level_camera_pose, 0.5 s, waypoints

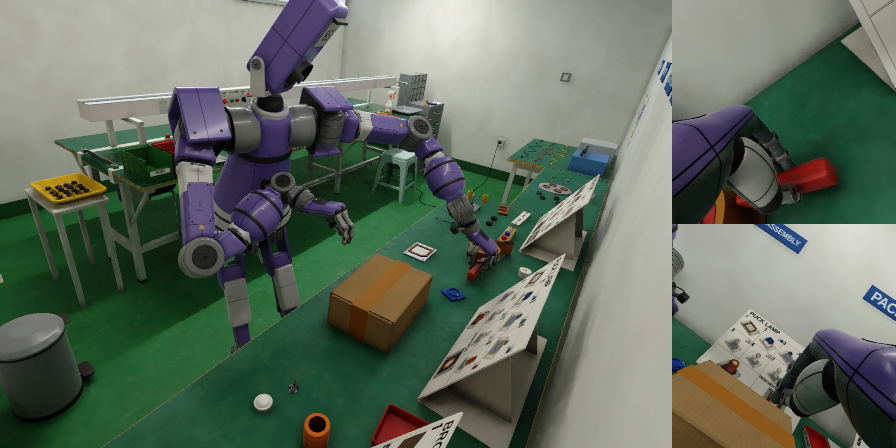R 71 506 897, 52 81 -27, 72 -59 -37, 0, tips 12 51 121, 21 45 123, 4 54 126, -13 51 122. L 536 678 1059, 4 100 8, -91 1 42, 18, tips 15 -25 125, 20 -56 125, 3 -60 127, -11 -43 113. Base. Camera 1522, 4 46 89, 100 -8 0
R518626474552581473572441463000t500500500i500500500m500500500r500500500 L634669515504600508409501542018t500500500i500500500m500500500r500500500 B500500500

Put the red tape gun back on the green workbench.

Rt506521488i498487493m501488494 L634669515504600508409501542021t500501500i500499500m500498500r500498500
